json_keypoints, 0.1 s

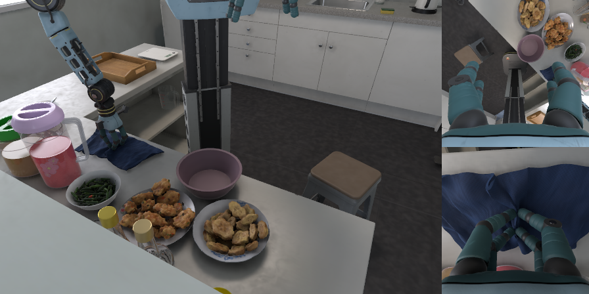R 139 -416 20, 0 0 -100, 73 68 0, 0, tips 18 -5 131, 19 11 131, -19 8 132, -19 -7 132. L 495 -5 535, 0 0 -100, 0 -100 0, 112, tips 19 66 131, 19 -66 131, -19 -66 131, -19 66 131. Camera 1120 -270 678, -77 21 -60, 27 96 -1
{"right": {"points": [138.2, -416.0, 139.7, 131.2, -423.0, 19.7, 145.9, -409.4, 19.7], "thumb": [18.2, -4.5, 131.3], "index": [18.6, 11.3, 131.4], "middle": [-18.6, 7.6, 132.1], "ring": [-18.6, -7.3, 132.1]}, "left": {"points": [495.2, -5.5, 654.7, 495.0, -71.1, 534.6, 494.9, 60.6, 534.9], "thumb": [18.6, 66.1, 131.0], "index": [18.6, -66.1, 131.0], "middle": [-18.6, -66.1, 131.0], "ring": [-18.6, 66.1, 131.0]}}

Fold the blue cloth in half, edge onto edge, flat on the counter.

{"right": {"points": [138.7, -416.5, 159.3, 131.4, -423.6, 39.3, 146.4, -409.7, 39.3], "thumb": [18.2, 21.7, 113.4], "index": [18.6, -29.0, 102.5], "middle": [-18.6, -33.2, 101.0], "ring": [-18.6, 33.3, 101.0]}, "left": {"points": [495.1, -5.8, 654.9, 495.1, -71.5, 534.8, 494.9, 60.2, 535.0]}}
